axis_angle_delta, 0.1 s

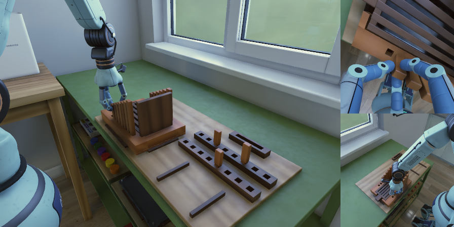R 327 218 104, 2 1 -100, 0 -100 -1, 12, tips 0 -14 145, 13 6 146, -13 6 146. Base. Camera 72 -510 466, 51 72 -47, 81 -58 -2

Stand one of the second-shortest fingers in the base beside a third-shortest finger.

rotation: -0.41 0.91 -0.06 0.1; gripper: 1.3; thumb: 0.0 -0.1 0.0; index: 0.1 0.0 0.0; middle: -0.1 0.0 0.0
